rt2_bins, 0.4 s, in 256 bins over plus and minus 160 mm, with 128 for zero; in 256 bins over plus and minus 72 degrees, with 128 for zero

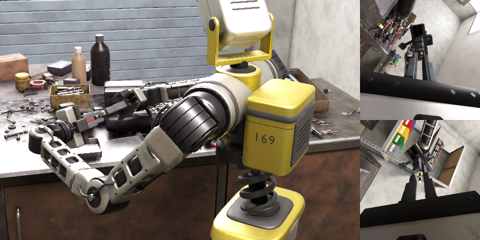R 491 -106 1015, 15 99 0, -69 10 71, 17. L 496 -67 1015, -14 -99 0, 38 -5 92, 12. Camera -402 1095 1619, 44 -81 -39, -87 -48 3

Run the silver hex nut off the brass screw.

0 128 128 128 128 128 128 255 128 128 128 128 128 128 255
